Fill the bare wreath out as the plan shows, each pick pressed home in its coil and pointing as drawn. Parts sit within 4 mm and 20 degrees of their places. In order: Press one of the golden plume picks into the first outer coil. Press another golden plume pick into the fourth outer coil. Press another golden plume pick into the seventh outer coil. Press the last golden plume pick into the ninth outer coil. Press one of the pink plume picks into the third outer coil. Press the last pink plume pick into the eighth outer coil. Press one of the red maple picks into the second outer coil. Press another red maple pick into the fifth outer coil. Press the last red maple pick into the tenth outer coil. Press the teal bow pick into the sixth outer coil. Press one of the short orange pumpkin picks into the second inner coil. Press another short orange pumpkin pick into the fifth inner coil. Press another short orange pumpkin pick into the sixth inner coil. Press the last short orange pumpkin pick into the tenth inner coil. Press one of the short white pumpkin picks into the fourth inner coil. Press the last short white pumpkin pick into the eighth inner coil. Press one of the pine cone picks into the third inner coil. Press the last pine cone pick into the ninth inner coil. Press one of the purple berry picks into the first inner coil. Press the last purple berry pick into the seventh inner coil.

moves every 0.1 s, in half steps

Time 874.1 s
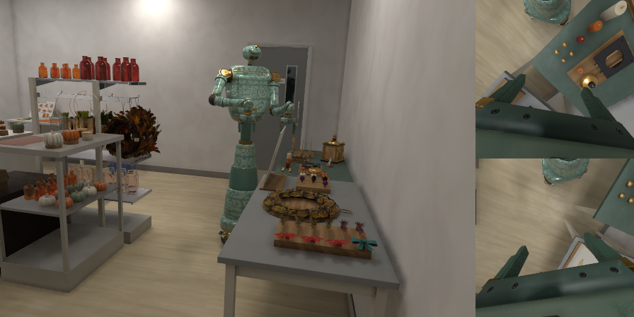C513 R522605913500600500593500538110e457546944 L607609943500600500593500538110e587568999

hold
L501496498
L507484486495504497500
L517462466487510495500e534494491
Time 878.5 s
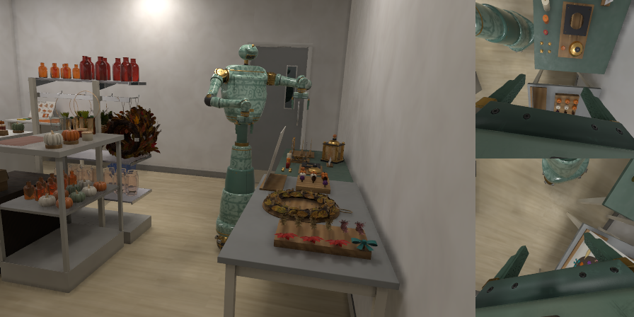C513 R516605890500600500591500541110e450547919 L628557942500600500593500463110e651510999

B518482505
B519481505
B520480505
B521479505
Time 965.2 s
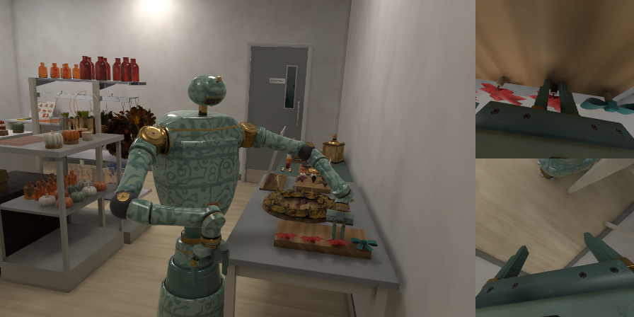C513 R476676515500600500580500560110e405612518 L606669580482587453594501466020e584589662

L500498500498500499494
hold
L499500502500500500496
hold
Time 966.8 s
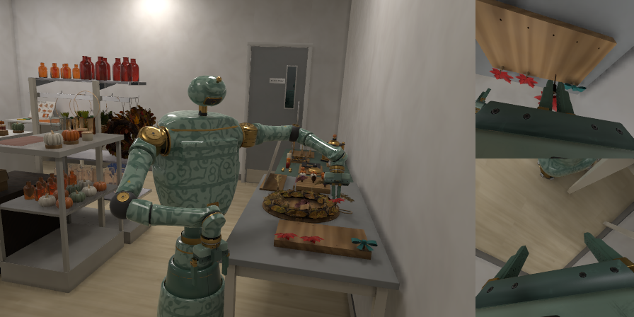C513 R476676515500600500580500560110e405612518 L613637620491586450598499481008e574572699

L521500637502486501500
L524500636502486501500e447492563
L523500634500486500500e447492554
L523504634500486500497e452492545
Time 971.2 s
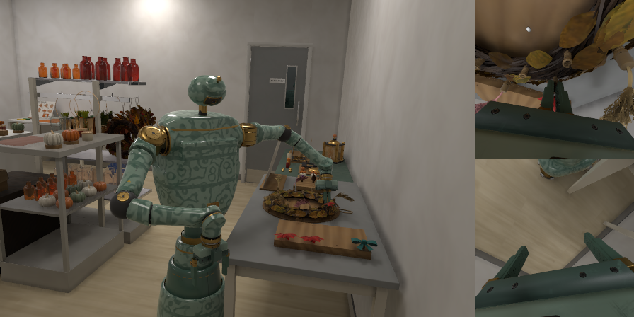C513 R476676515500600500580500560110e405612518 L621662673501586450600500501006e562574713

hold
L500502500
L499504502500500500511
L499504502
hold
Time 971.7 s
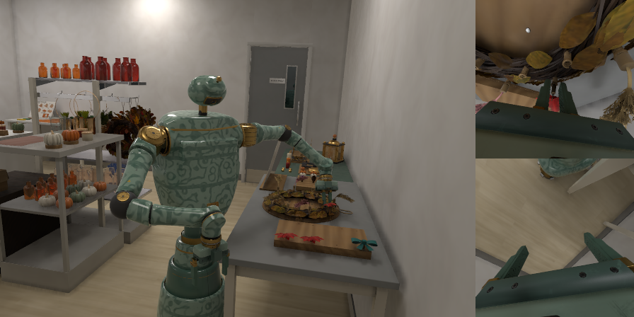C513 R476676515500600500580500560110e405612518 L621663674501586450600500501017e562575713

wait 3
L498498499
L498496504
L500484527
L499466545
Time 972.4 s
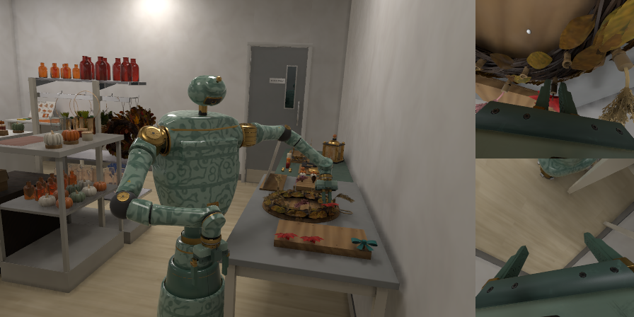C513 R477676515500600500580500560110e405612518 L621662675501586450600500501017e561574714

L492434525
L482410486500504500500
L470416437500508500500
L457440401500512500503
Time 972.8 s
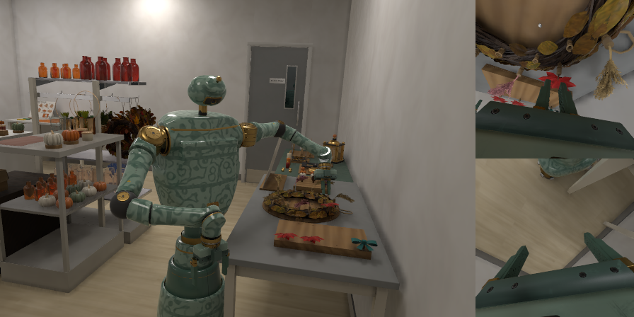C513 R476676515500600500580500560110e405612518 L618646674500587450600499498017e554569719

L451468382499514502500
L447486376497514501500
L446496373497514501500
L445498372498514499500
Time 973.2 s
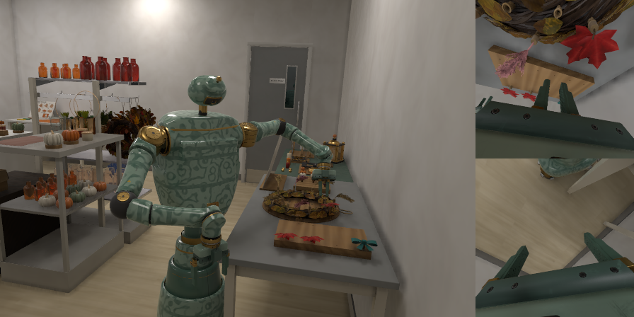C513 R476676515500600500580500560110e405612518 L607642649495587450599499489020e557567717

L445498375500514500500
L444498377499514502500
L444498377499514502500
L446500378498514499500
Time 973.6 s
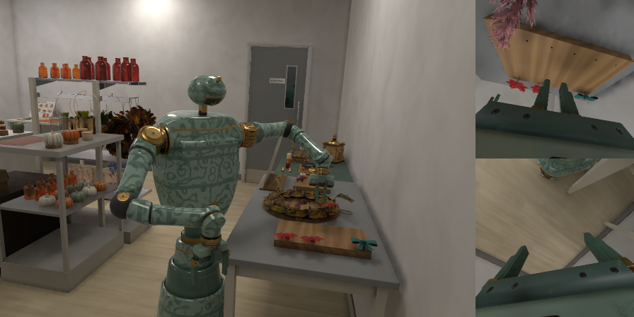C513 R476676515500600500580500560110e405612518 L596642623489587451598500479020e567569708

L446500378498514499500
L448506379499514502500
L451528389499512502500
L458554406500510500500e541530411
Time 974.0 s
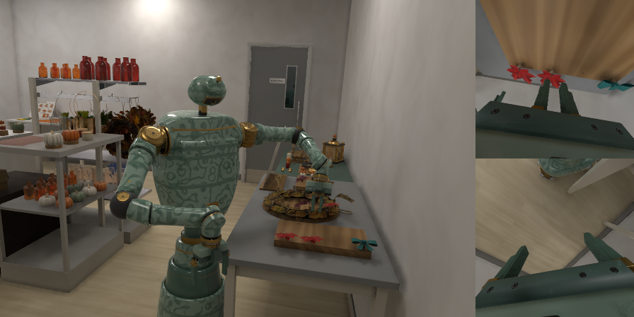C513 R476676515500600500580500560110e405612518 L585645598484587452595500469020e578575691

L472566441
L489560474498502499500
L497538496
L501514503
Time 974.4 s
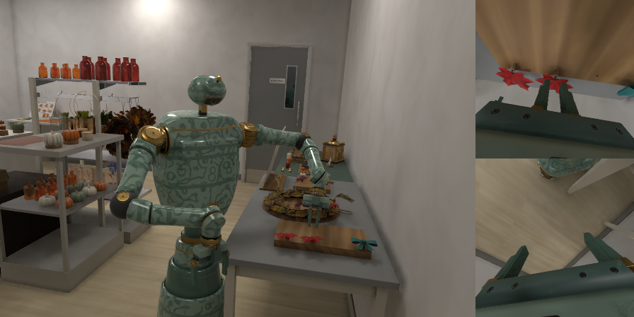C513 R476676515500600500580500560110e405611518 L582656589483586453594500467020e582580681

hold
hold
L502524501
L502548501500502500500
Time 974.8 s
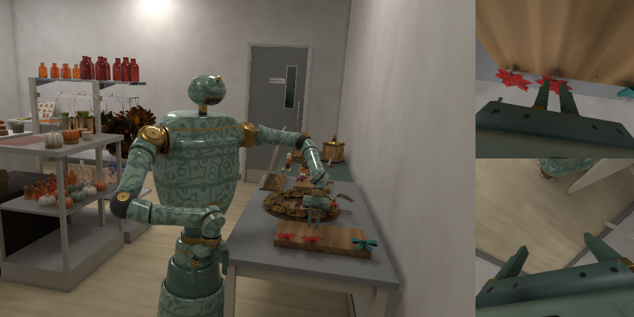C513 R476676515500600500580500560110e405611518 L582658589483586452594500467020e582580680

L498558495
L497550489
L493530483
L493512483
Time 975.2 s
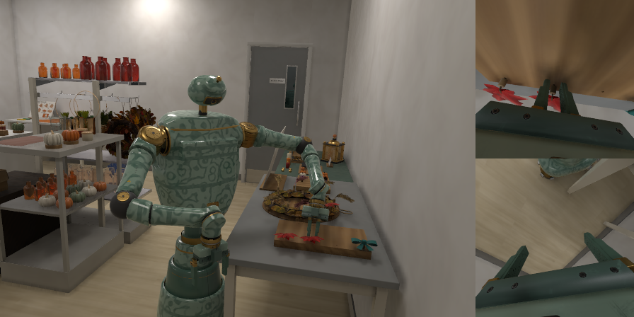C513 R476676515500600500580500560110e405611518 L581669587482586453594500466020e583585675

L495502488
hold
hold
hold
L500498500500500500494
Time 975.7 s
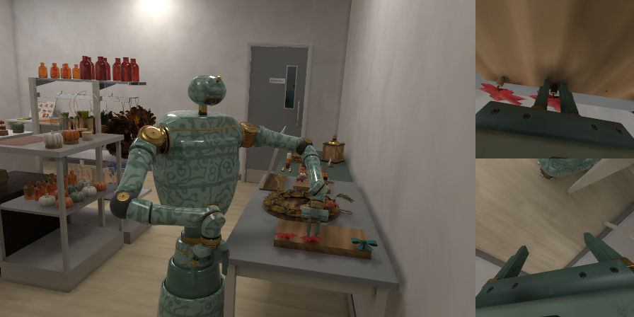C513 R476676515500600500580500560110e405611518 L581669586483586453594500466020e583585674

hold
hold
L499498502500500500496
hold
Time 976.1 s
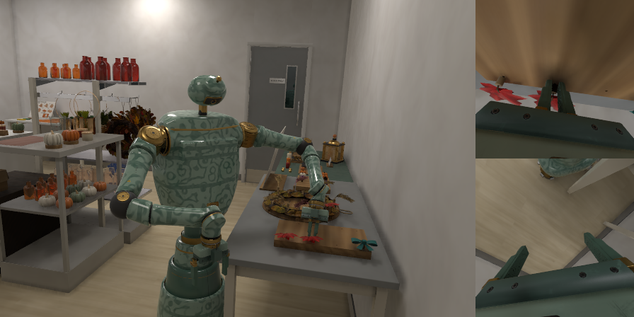C513 R476676515500600500580500560110e405611518 L581669586483586453594500466012e583585674

hold
L500482500500500500496
L500448500500500500496
L499410506500502500500
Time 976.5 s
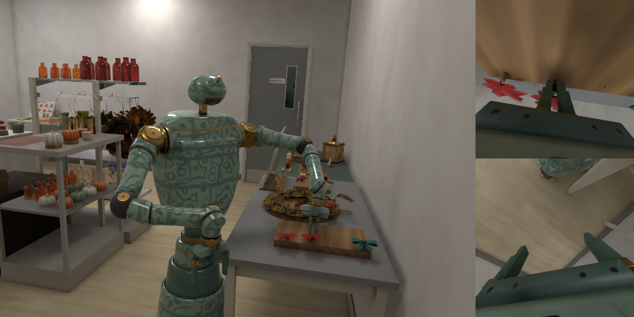C513 R477676515500600500580500560110e405611518 L581664586483586453594500466011e583584676

L496382516500506500504
L487382543500518500500
L476402582500536500500
L464434617502550501504
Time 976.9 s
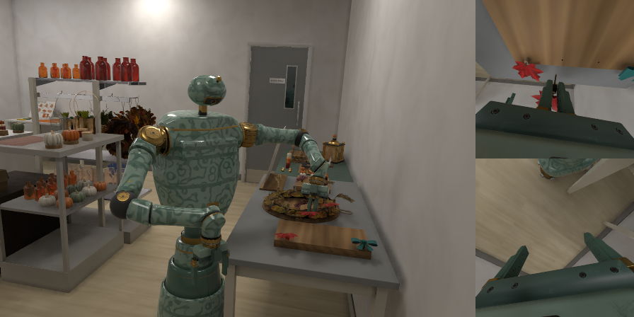C513 R476676515500600500580500560110e405611518 L578642595478587455589499454010e579575689

L460462635501558503500
L457482644501562503500
L458494647501564503504e443484579
L457498649502564501500
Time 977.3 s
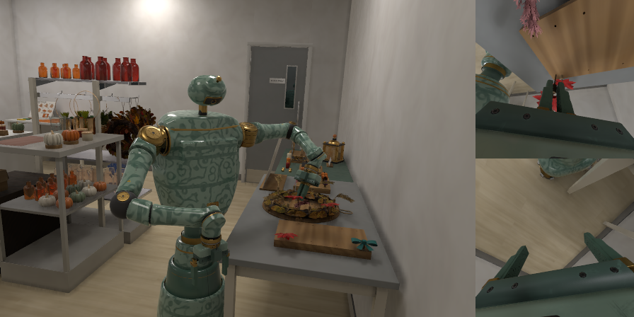C513 R476676515500600500580500560110e405611518 L570637624462587468562499422009e568569707

L457500649501564503500
L459502650501564503500
L460500651502564501504
L463500650502564501500e427478550
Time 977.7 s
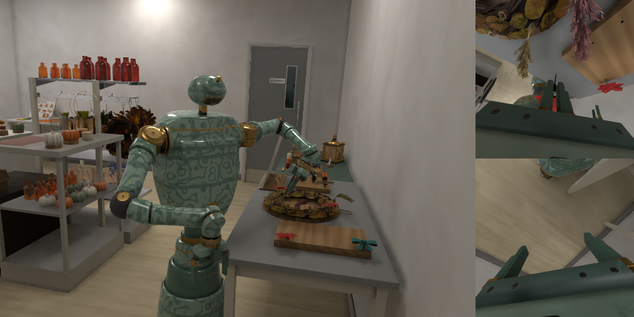C513 R476676515500600500580500560110e405611518 L562637654452587488522499403008e554565720

L463502650502564501500e426482543
L465520642502560501500e429490537
L469546630502554501504e440504530
L477566601502542501500e458522521
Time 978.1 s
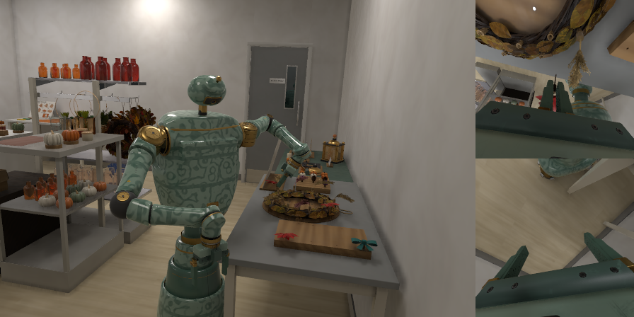C513 R476676515500600500580500560110e405611518 L555642683451587509481499402007e539563728

L488574559502526501500e486530509
L494558524e504524500
L498528508e505510498
Le497506501
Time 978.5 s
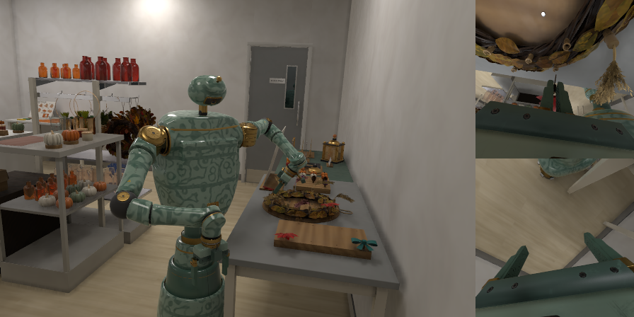C513 R477676515500600500580500560110e405611518 L553653691452586515470500405007e538568728

L499498502500502500504
L500498500
L500500500500500500500
hold
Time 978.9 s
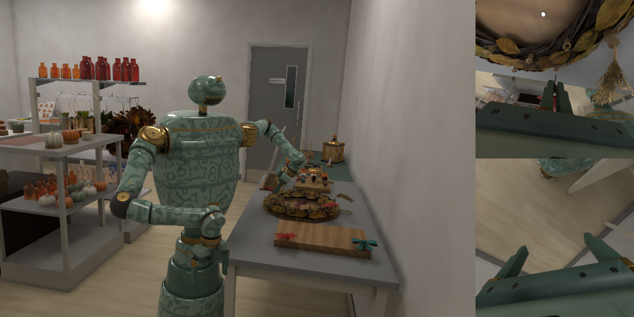C513 R477676515500600500580500560110e405612518 L553653691452586515469500405006e538568729

hold
hold
hold
L501500498
hold
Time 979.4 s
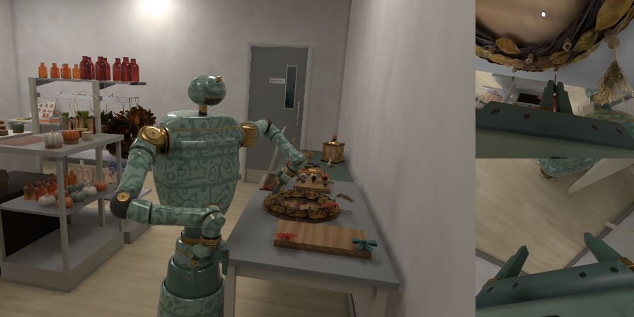C513 R476676515500600500580500560110e405612518 L553653691452586515469500405006e538568729

hold
hold
L497502501
L496506503
L495510504
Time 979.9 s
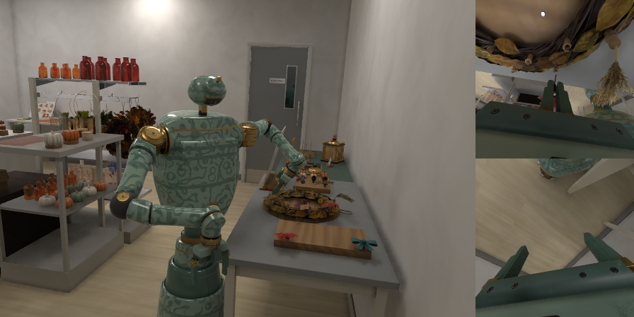C513 R476676515500600500580500560110e405612518 L553654691452586515469500405006e538569729

L495510504
L496510503
L499510502
L500510500
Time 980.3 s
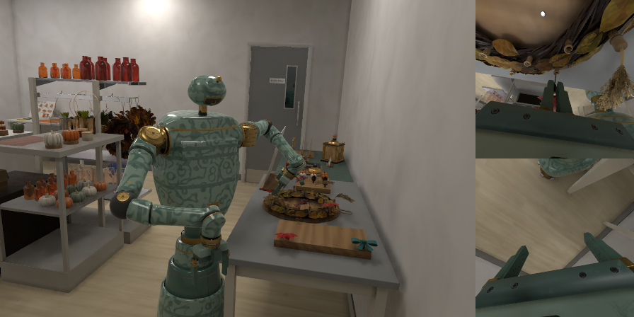C513 R476676515500600500580500560110e405612518 L552656691452586515469500405006e538570729

L500512500
L500512500
L500510500
L499512502
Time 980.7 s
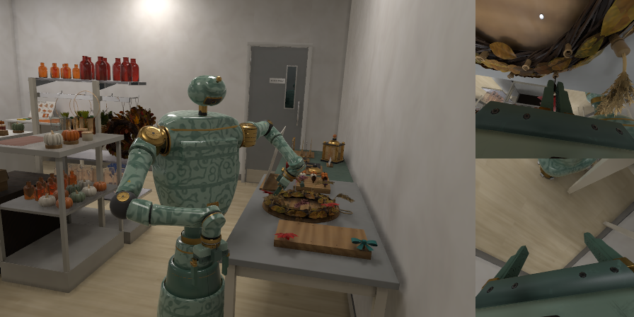C513 R476676515500600500580500560110e405612518 L552659691452587515469500405006e539571728

L499512502
L499512502
L498510499
L498512499
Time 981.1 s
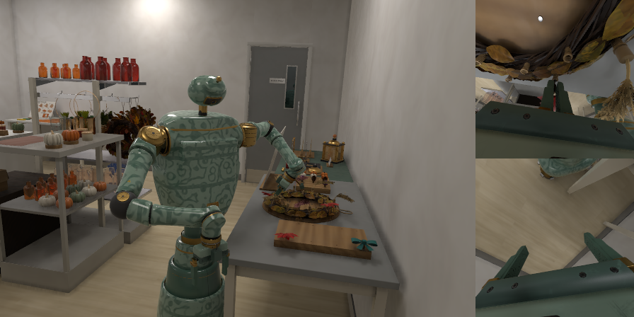C513 R476676515500600500580500560110e405612518 L552661691452587515469500405006e540572728

L500512500
L499512502
L499510502e497512501
L499512502
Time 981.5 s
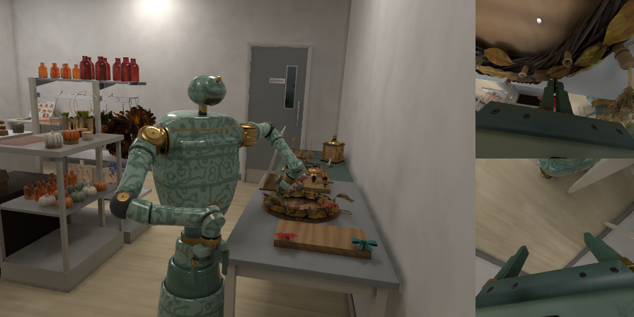C513 R476676515500600500580500560110e405611518 L552663691452586516469500405006e541573727

L499516502
L502500501500500500500
L499498502
hold
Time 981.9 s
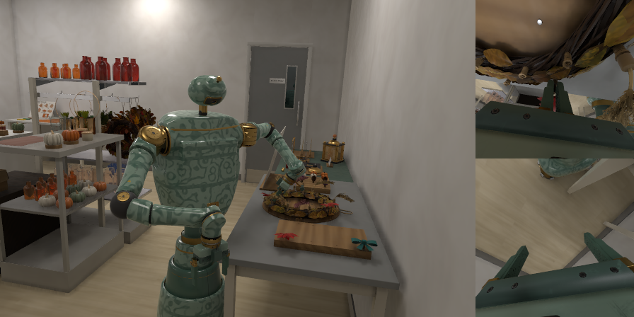C513 R477676515500600500580500560110e405612518 L552663691452586516469500405006e541573727

L498498499
hold
hold
L498498499498500499500
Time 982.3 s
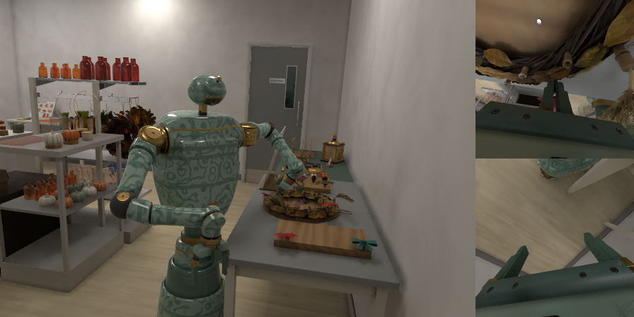C513 R476676515500600500580500560110e405611518 L552663691452586515469500405006e541573727

L497494501
L497490501
hold
hold
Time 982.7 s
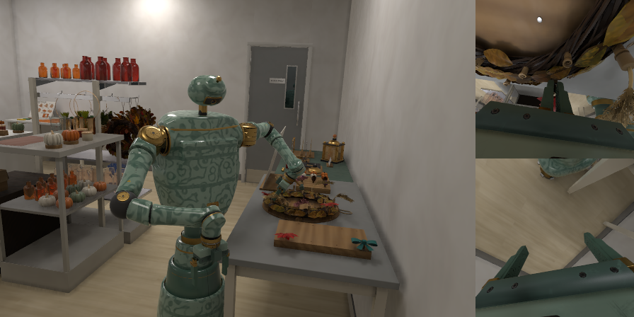C513 R476676515500600500580500560110e405611518 L552662691452587515469499405006e540573728

hold
L500502500
L500506500500500500511
hold
hold
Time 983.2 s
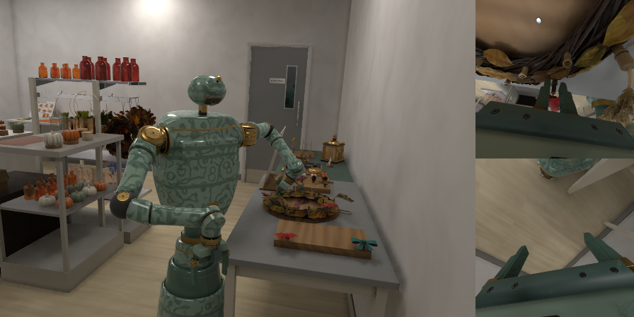C513 R476676515500600500580500560110e405611518 L552663691452587515469499405017e540573727

hold
hold
hold
L525484491
L549464480500498500500
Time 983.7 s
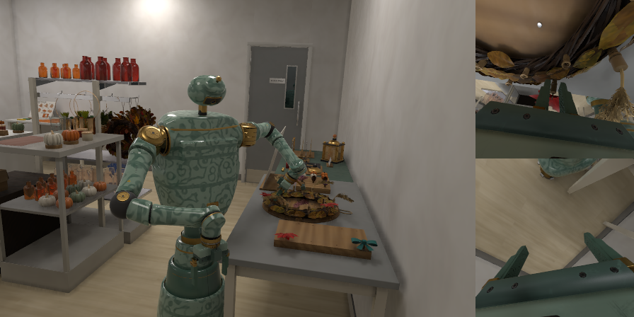C513 R476676515500600500580500560110e405612518 L556661690452587515469499405017e541573727

L542432463500490500500e518482491
L519410447500478500500e503470499
L499418414502460501500e515474492
L491442383502444501500e532488483
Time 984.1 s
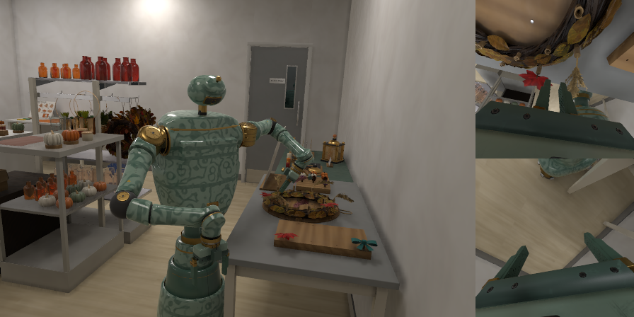C513 R476676515500600500580500560110e405611518 L559645676451587505489500401017e545568725

L491470360502434501500e541504478
L490488353500430500500
L489496352499430502500
L490498353497430501500
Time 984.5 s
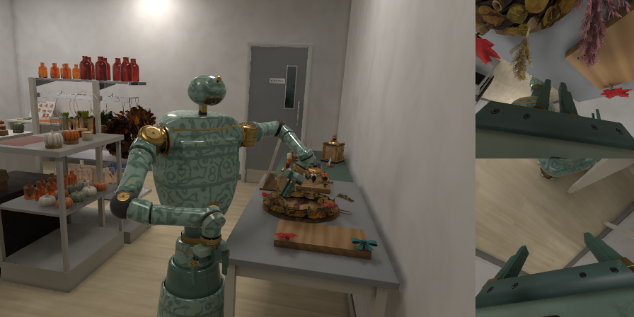C513 R476676515500600500580500560110e405611518 L557643646453587482537501407017e555569719

L493498352498430499500
L495498353498430499500
L495500353498428499500
L496506356498430499500
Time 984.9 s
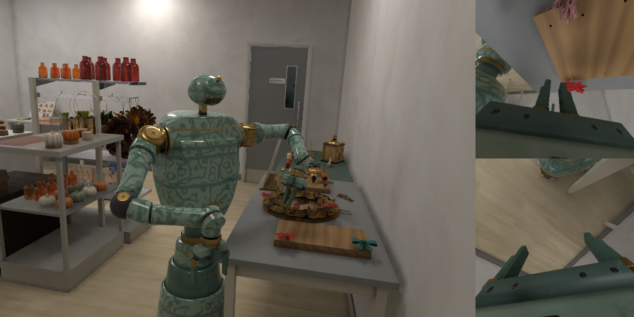C513 R476676515500600500580500560110e405611518 L557643616468587463577501436017e568571707

L498528368498436499500
L498550386497444501500
L496562426497462501500
L495560466498482499500e522520448
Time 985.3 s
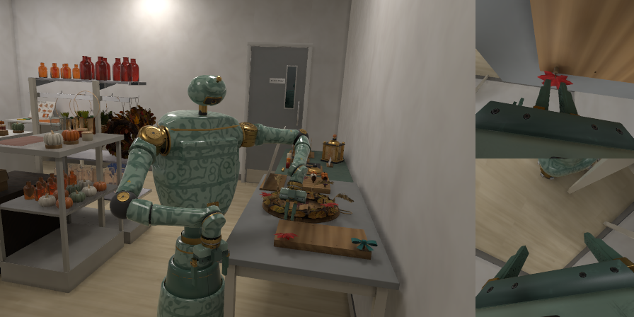C513 R477676515500600500580500560110e405611518 L557654596482587454594501465017e580577688

L497538492e510506476
L498514499498498499500
hold
hold
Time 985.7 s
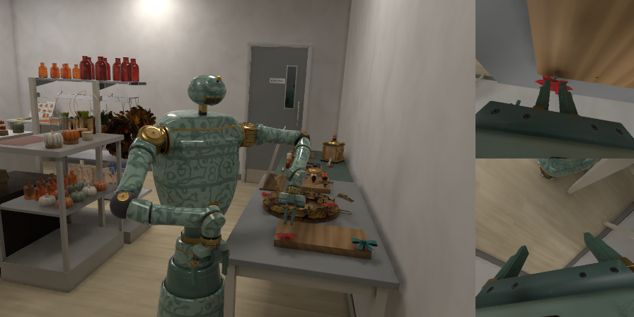C513 R476676515500600500580500560110e405611518 L556657596483587454594501466017e581578684

L500524500
L501548498498500499500
L497558494
L495550488
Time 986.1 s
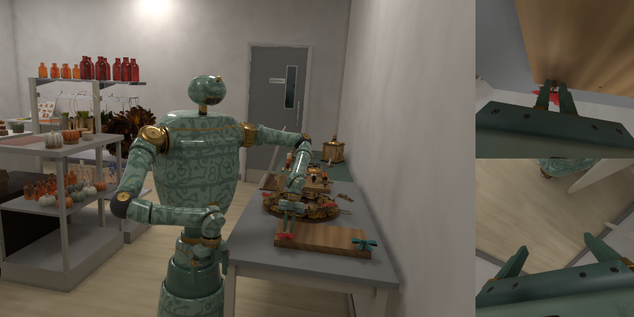C513 R476676515500600500580500560110e405611518 L556667595483587453594500466017e582581681

L493530483
L493510483
L495502488
hold
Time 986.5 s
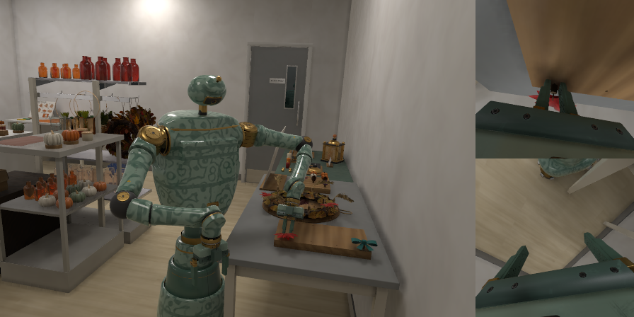C513 R476676515500600500580500560110e405611518 L555669592483587453594500466017e583583676

hold
hold
L500498500500500500494
hold
L499498502500500500497
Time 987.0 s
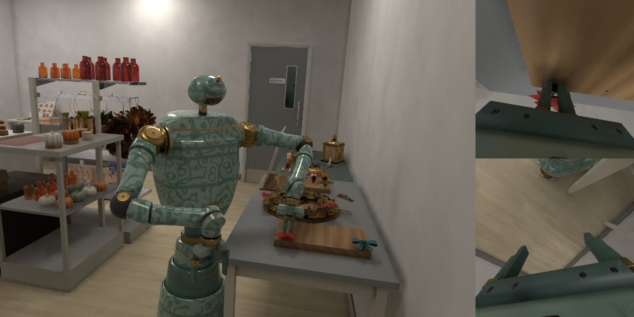C513 R476676515500600500580500560110e405611518 L555669592483587453594500466012e583583676

hold
L500482500500500500496
L500452500
L504418502
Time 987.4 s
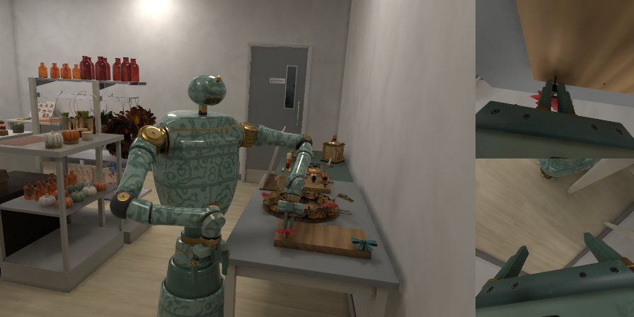C513 R477676515500600500580500560110e405611518 L555663592483587453594500466011e583582678

L512388508501498498504
L531386523500490500500
L561402543500478500500
L589430564500470500504
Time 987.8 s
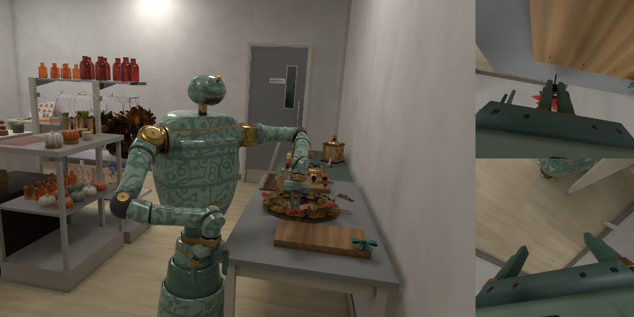C513 R476676515500600500580500560110e405611518 L564641598489587451597499476010e578574691

L603456580500464500500
L606478591500460500500e438492589
L606492595500458500504e437500578
L601498600500458500500
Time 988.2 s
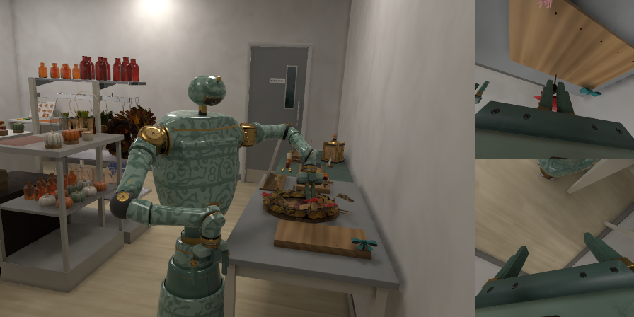C513 R476676515500600500580500560110e405612518 L586637617502586450600500504009e565572710

L597500604500458500500
L592500609501458498500e444498548
L587500610501458498504e448500540
L582500617501458498500e451500533
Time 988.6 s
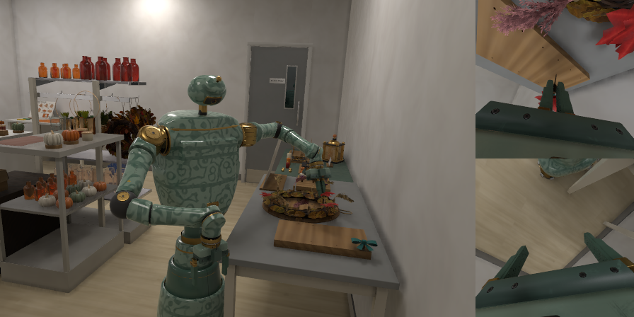C513 R476676515500600500580500560110e405611518 L604637639517586452594500534008e553571720

L577500621500458500500e457500527
L571500624500456500500e458498525
L565498626501456498504e462500521
L557498629503458499500e469500516
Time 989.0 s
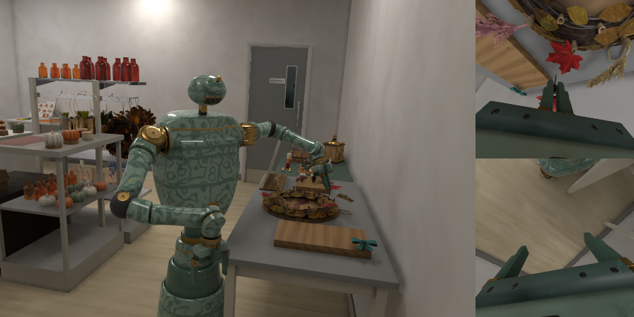C513 R476676515500600500580500560110e405611518 L619637666531586460579500561007e544571726

L552500630502458501500e473500513
L548500633500458500500e477500510
L543498635501458498500e477502510
L536500636501460498500e480502508
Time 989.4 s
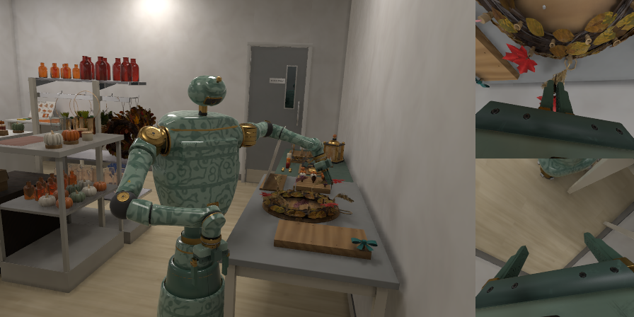C513 R476676515500600500580500560110e405612518 L628637693541586470558501582007e539572728

L530504637500460500504e491504504
L524522632502462501500e497514501
L519548620503466499500
L512566590503476499500
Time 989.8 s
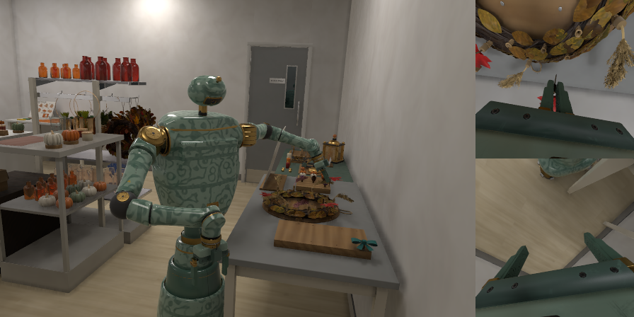C513 R476676515500600500580500560110e405612518 L633644720547586481535501594006e538575728

L506568550503486499500
L502552519
L501526503
L501506498500500500500
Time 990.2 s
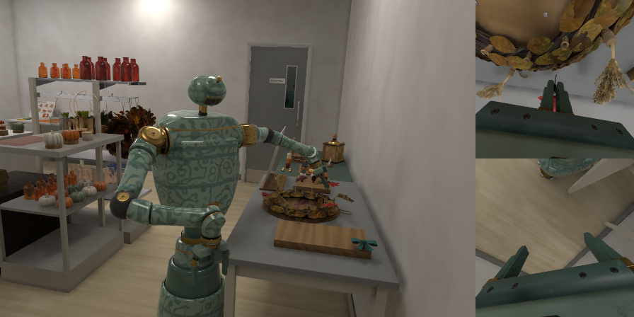C513 R476676515500600500580500560110e405612518 L634653724548587484531500595006e540580727

hold
hold
L499502497
L498504495
L499508493
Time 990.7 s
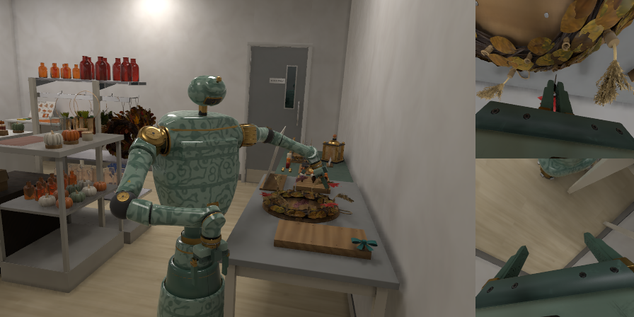C513 R476676515500600500580500560110e405612518 L633653723547587484531500595006e540580727

L499508493
L501508494
L499510497
L500512500
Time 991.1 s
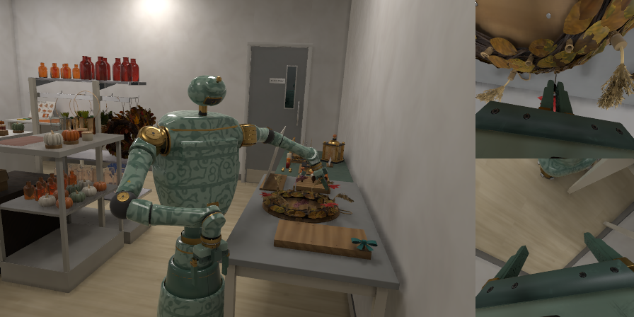C513 R476676515500600500580500560110e405612518 L634656722547587484531500595006e540581727

L500512500
L500510500
L500510500
L500510500
